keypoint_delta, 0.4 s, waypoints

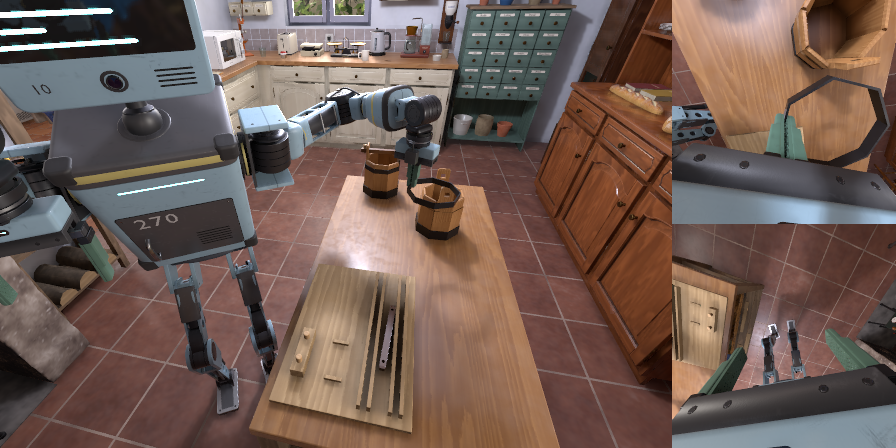R -398 325 301, 0 100 0, -94 0 -34, 110. L 215 470 814, -1 100 0, 83 1 -56, 3. Base. Camera 1510, -1 61 80, 100 2 0

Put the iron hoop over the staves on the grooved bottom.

R500500500 L566500600501499510503499491 B500500500
